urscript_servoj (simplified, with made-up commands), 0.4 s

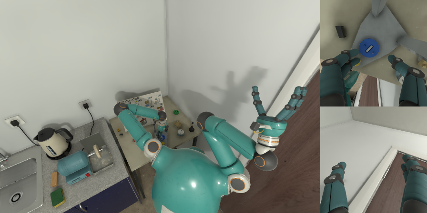R joints 159 -10 42 132 -32 -109 -12, 128 -207 1682, 63 14 77, -56 -61 56, 126, tips 0 -75 146, 12 74 147, -12 74 147. L joints 115 90 -118 134 -89 61 46, 330 290 910, 1 -1 -100, 96 -27 1, 67, tips 0 42 145, 12 -41 146, -12 -41 146. Torso joints 468. Base. Camera -379 -30 2045, 63 29 -72, 37 -93 -5
right: servoj([2.7758, -0.1817, 0.7271, 2.3035, -0.5538, -1.8979, -0.2032])
right: rq_move(0)
right: set_thumb([0.000, -0.075, 0.146])
right: set_index([0.012, 0.074, 0.147])
right: set_middle([-0.012, 0.074, 0.147])
left: servoj([2.0133, 1.5702, -2.0628, 2.3449, -1.5618, 1.0580, 0.8063])
left: rq_move(120)
left: set_thumb([0.000, 0.042, 0.145])
left: set_index([0.012, -0.041, 0.146])
left: set_middle([-0.012, -0.041, 0.146])
set_torso([0.468])
set_base([0.000, 0.000, 0.0000])

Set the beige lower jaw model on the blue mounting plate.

right: servoj([2.7732, -0.1832, 0.7274, 2.3051, -0.5541, -1.8981, -0.2037])
left: servoj([2.0450, 1.3141, -1.9934, 2.1580, -1.4316, 1.0594, 0.7473])
left: rq_move(117)
left: set_thumb([0.000, 0.043, 0.145])
left: set_index([0.012, -0.043, 0.146])
left: set_middle([-0.012, -0.042, 0.146])
set_base([0.000, 0.000, -0.0001])
